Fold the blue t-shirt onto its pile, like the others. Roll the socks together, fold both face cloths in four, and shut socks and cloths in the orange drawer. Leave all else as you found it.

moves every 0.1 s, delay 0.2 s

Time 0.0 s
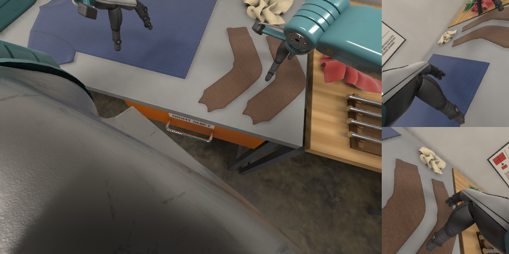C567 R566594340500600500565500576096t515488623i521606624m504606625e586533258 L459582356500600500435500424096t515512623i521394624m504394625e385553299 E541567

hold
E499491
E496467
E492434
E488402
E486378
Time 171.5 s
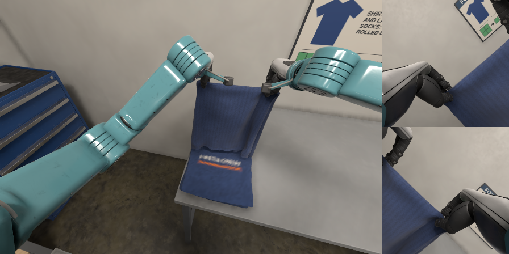C543 R561564363505591542510458590001t520529624i521547625m504544624e610535271 L512564375509591541481542411002t511470624i521454624m503452626e449574312 E514543

E495502
E477509
E455518
E443523
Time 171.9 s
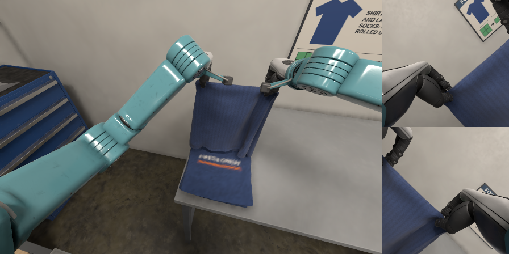C543 R557563365503591542507458590001t520529624i521547625m504544624e609535274 L508563376508591542483542411002t511470624i521454624m503452626e446573310 E513544

E452519
hold
hold
hold
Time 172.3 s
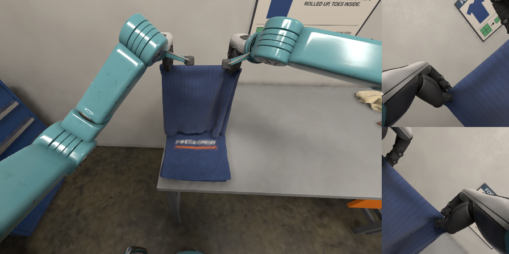C548 R528562375495591542488458590001t520529624i521547625m504544624e598534296 L478562375499591542502542409002t511470624i521454624m503452626e431572299 E501548

hold
hold
hold
hold
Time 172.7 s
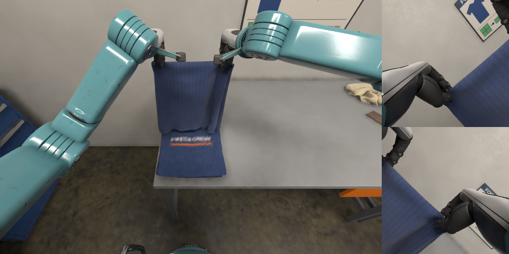C548 R526562375494591542487458590001t520529624i521547625m504544624e597533298 L476562375499591542503542409002t511470624i521454624m503452626e430572298 E500549

hold
hold
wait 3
R500500508 L500500508e497493503
R499499516 L499499516e495487506
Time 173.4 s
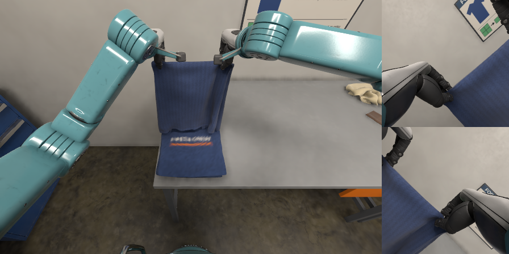C548 R526562375494591542487458590001t520529624i521547625m504544624e597533298 L476562375499591542503542409002t511470624i521454624m503452626e430572298 E500549

R498499525501500500500 L498499525501500500500e498486506
R498499529 L498499530
R499500530 L499499530501500500500
R499499529501500500500 L499499529
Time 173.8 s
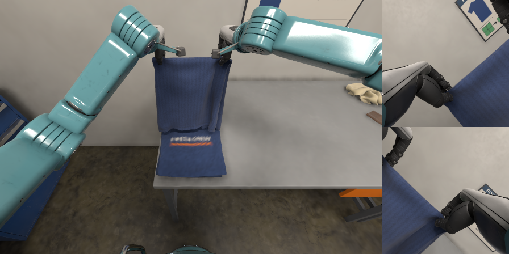C548 R525561384494590542487457589001t520529624i521547625m504544624e592534300 L476561384498590543503543410002t511470624i521454624m503452626e430566300 E500549

R499499528502500500500 L499499528502500500500
R499499526502500501500 L498499526
R499500524 L499499524
R500500523502500500500 L500500523502500500500
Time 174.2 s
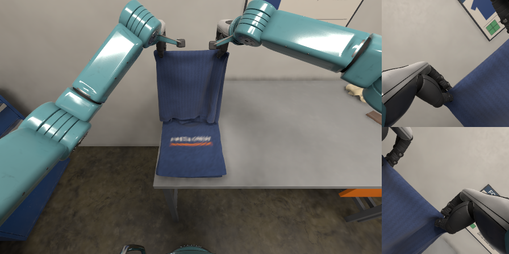C548 R525561396494590544487456589001t520529624i521547625m504544624e584534303 L475561396498590544503544410002t511470624i521454624m503452626e434561303 E500549

R500501522 L500501522
R500501521502500500500e482499504 L500501521503500500500
R500502520503500501500e483500504 L500502520503500500500
R500503518503500501500 L500504518503500500500
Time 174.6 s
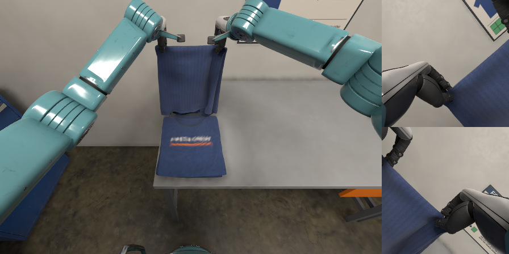C548 R525562406494589545487454588001t520529624i521547625m504544624e576535305 L475562406498589546504546411002t511470624i521454624m503452626e439556305 E500549

R501506516503500500500 L501506516503501500500
R501507513 L500506513503500500500
R500508508502500500500 L500508508502500500500
R500508504 L500509504
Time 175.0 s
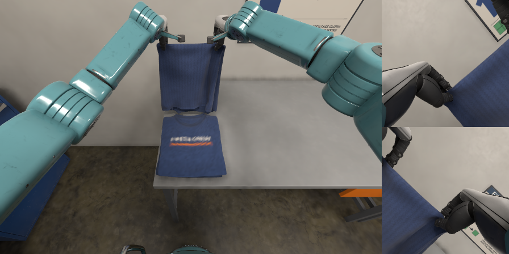C548 R525564413493587548488451586001t520529624i521547625m504544624e569536306 L475564413499587549503549413002t511470624i521454624m503452626e444552305 E500549

R501511502 L500511502
R500513501 L500512501
R500511501 L500512501
R500508501 L500509500
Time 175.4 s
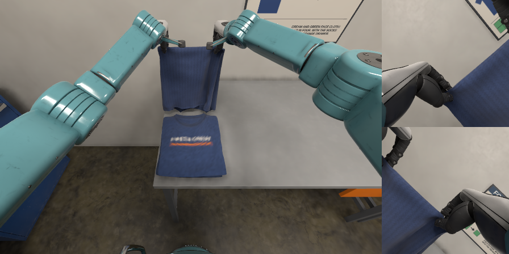C548 R525568414493587549488450586001t520529624i521547625m504544624e568539307 L475568414499587550503550413002t511470624i521454624m503452626e445553305 E500549

R500504500 L500504500
hold
hold
R500500500
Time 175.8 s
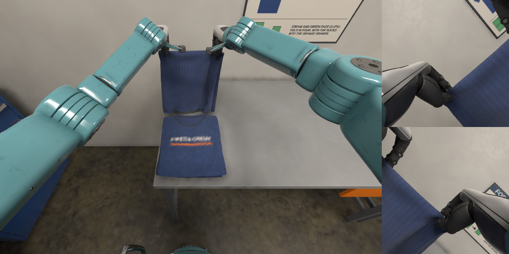C548 R525570414493587549488450586001t520529624i521547625m504544624e567540307 L475571415498587550503550413002t511470624i521454624m503452626e445554305 E500549

hold
hold
L501499500
R501499500
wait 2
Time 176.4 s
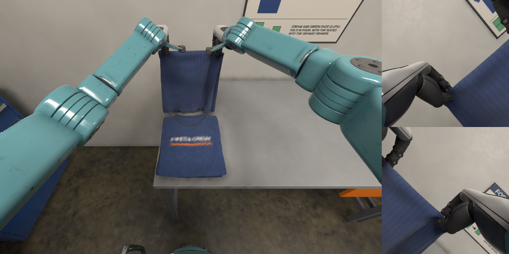C548 R525570414493587549488450586001t520529624i521547625m504544624e567540307 L475570415498587550503550413002t511470624i521454624m503452626e445554305 E500549

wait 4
R500500500
hold
hold
hold
R500501496501500500500 L500501496501500500500
R500503491 L500502491
R501505486502500501500 L500505486502500500500
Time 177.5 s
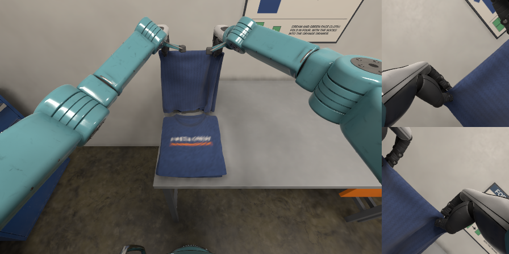C548 R525570415493587549488450586001t520529624i521547625m504544624e567540307 L475570415499587550503550413002t511470624i521454624m503452626e445554305 E500549

R500505483502500501500 L499505482
R500506481502500500500 L500507481502500500500e482520492
R500506481502500500500 L500507481502500500500
R500507481502500501500e518505495 L499508482502500500500
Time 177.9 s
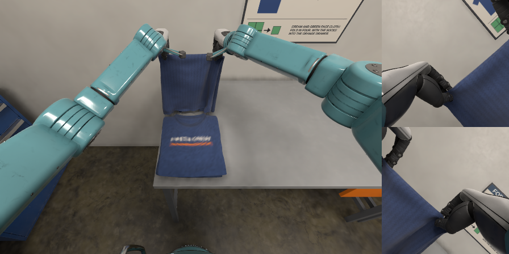C548 R525572408493585552488448584001t520529624i521547625m504544624e577543305 L475572408499585552503552415002t511470624i521454624m503452626e438564302 E500549

R500509482502500501500 L500508482502500500500
R500508483502500500500 L500508483502500500500
R500508483502500500500 L500509483502500500500
R500509483502500500500 L500509483502500500500
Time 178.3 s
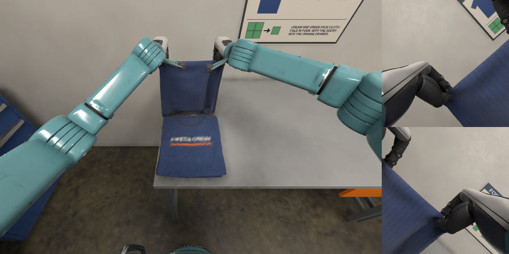C548 R525576401492583555489445583001t520529624i521547625m504544624e585547303 L475576401499583555503555417002t511470624i521454624m503451627e433572298 E500549

R501510483502500500500 L500509483502500501500
R500510483502500500500 L500510483502500501500
R500510483 L500510484502500500500
R500510484502500500500 L500511484502500500500
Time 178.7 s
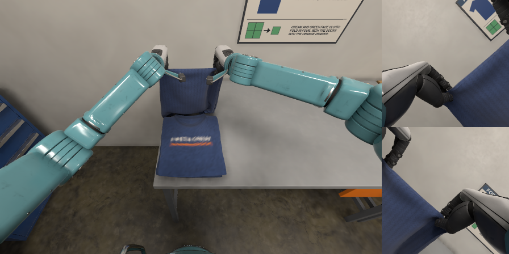C548 R525579394492582557489442581001t520530624i521547625m504544624e588550301 L475579394498582557503557418002t511470624i521454624m503451627e430577295 E500549

R500511484502500501500e508507495 L500511484502500500500
R500511484502500501500 L499512484502499500500
R500512484502500500500 L500512484502500500500
R500513485502500500500 L500512485502500500500e492510489
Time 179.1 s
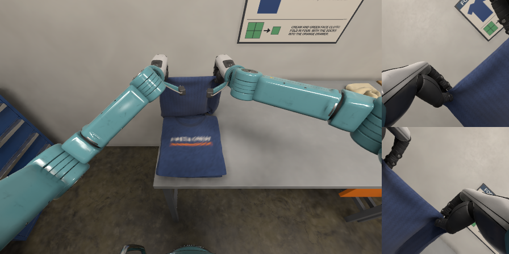C548 R525584387492580560489440579001t520530624i521547625m504544624e593555297 L475584387498580560503560420002t511470624i521454624m503451627e426584289 E500549

R500513485502500500500 L500512485502500500500
R500513485502500500500 L500513485502500500500
R500513485 L500513486502500500500
R500510489501500500500 L499510489
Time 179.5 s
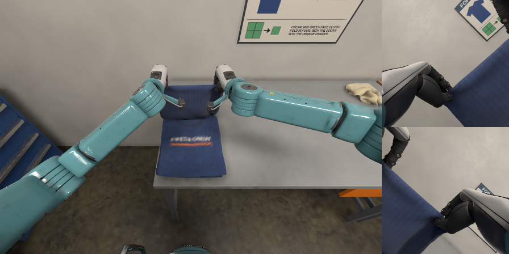C548 R525589380492578562489437577001t520530624i521547625m504544624e596560295 L475589380498578563503563422002t511470624i521454624m503451627e423589284 E500549

R500507492501500500500 L500507492
R500504496 L500504496
hold
hold
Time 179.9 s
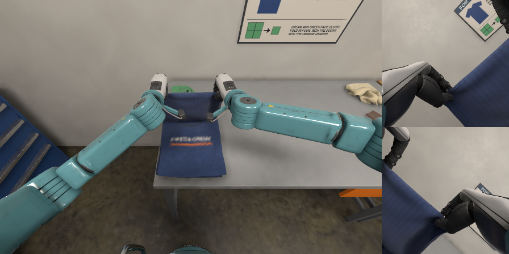C548 R525593376492577563489436576001t520530624i521547625m504544624e597562293 L475593376498577564503564423002t511470624i521454624m503451627e422592281 E500549

L500500500
L500500500501500500500
hold
hold
hold
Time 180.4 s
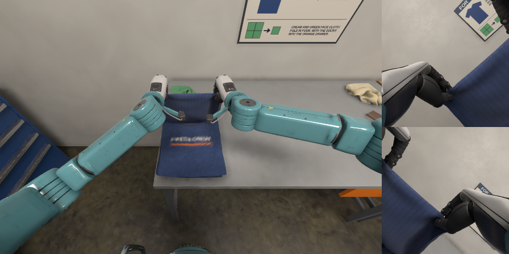C548 R525593376492577563489436576001t520530624i521547625m504544624e597562293 L475593376498577564503564424002t511470624i521454624m503451627e422592281 E500549

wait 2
R500501499 L500500499
R500503496501500501500 L500503496
R500506492 L500506492
R500509488501500500500 L500509487501500500500
R500512485502500500500e504507494 L500512485502500500500
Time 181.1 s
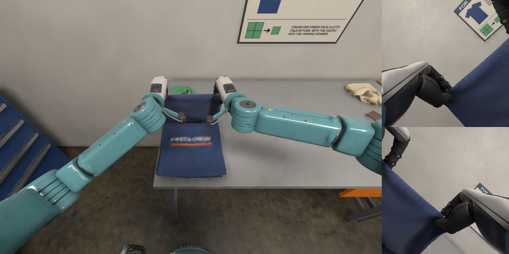C548 R525594374491576564490435576001t520530624i521548625m504544624e597564292 L475594374498577564503564423002t511470624i521454624m503451627e422593279 E500549

R501513483502500500500e504508494 L500514484502500500500
R501514483502500500500e504509493 L499513484502500500500
R500514484 L500513483502500501500
R499514484501500500500 L500513483502499500500e495507487
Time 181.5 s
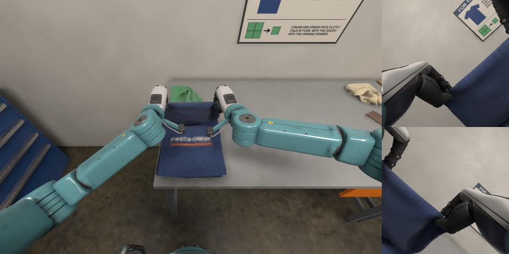C548 R525600368491575566490433574001t520530624i521548625m504544624e599567290 L475600368498575566503566425002t511470624i521454624m503451627e420597273 E500549

R500514483502500500500 L500514484502499500500
R500514484502500500500 L499514484
R500514484502500500500 L500514484502500500500
R500513484 L500514484
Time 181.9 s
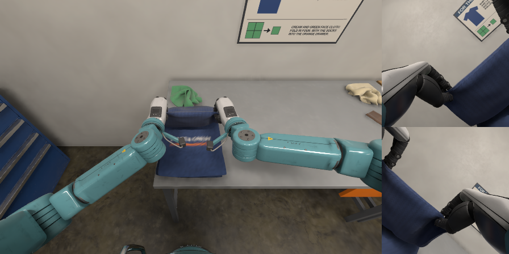C548 R525605361491573568490432572001t520530624i521548625m504544624e600572286 L475605361498573568503568427002t511470624i521454624m503451627e418600267 E500549

R500514484502500501500 L500514484502500500500
R500514484 L500514485
R500515484502500500500e501508494 L500514485502500500500
R500514485502500500500 L500514484502500500500
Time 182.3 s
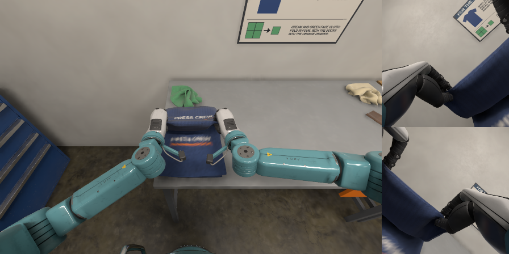C548 R525611354490571569491430571001t520530624i521548625m504544624e600576283 L475611354498571570503570429002t511470624i521454624m503451627e417603261 E500549

R500514485502500500500 L500515484502500501500
R500514484502500500500 L500515484502500501500
R500515484502500500500 L500515485502500500500
R500515485502500500500 L500515485502500500500e496502488
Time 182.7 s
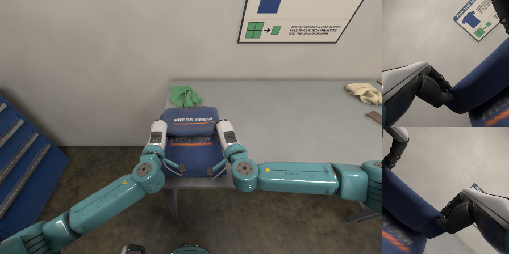C548 R525616348490569571490428569001t520530624i521548625m504544624e600579281 L475616348497569572502572431002t511470624i521454624m503451627e416605256 E500549

R500515485502500501500 L500515485502500500500
R500515485502500501500 L500515485502500500500
R500515485502500500500 L499515485502500500500
R500516485502500500500e497508494 L499515485502500500500
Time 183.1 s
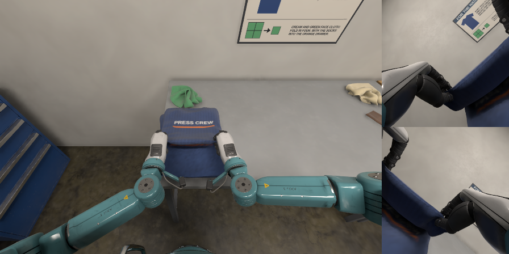C548 R525623341490567574491426566001t520530624i521548625m504544624e600585276 L475623341497567574502574433002t511470624i521454624m503451627e415606249 E500549

R500516485502500500500e496507494 L500516485502500500500
R500515486502500500500e496508494 L500516486502500500500
R500516486502500500500 L500516486502500500500
R500517487502500500500 L500516487502500500500
